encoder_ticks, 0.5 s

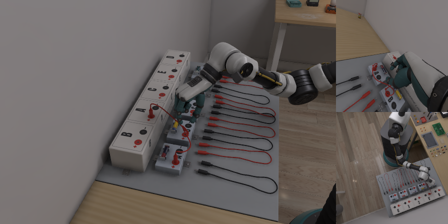R joints 37 29 91 32 -75 7, 625 -389 962, 22 13 -97, 97 -8 21, 13, tips 15 27 124, 15 66 125, 7 43 74, -10 40 66, -21 39 60. Torso joints 314. Base. Camera 984 242 1576, -33 -71 -63, -90 44 -2
2473,2381,3082,2418,1195,2132,13,15,27,124,15,66,125,7,43,74,-10,40,66,-21,39,60,314,0,0,2048

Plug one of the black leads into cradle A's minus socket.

2429,2191,3194,2211,1141,1758,13,15,27,124,15,66,125,7,43,74,-10,40,66,-21,39,59,314,0,0,2048
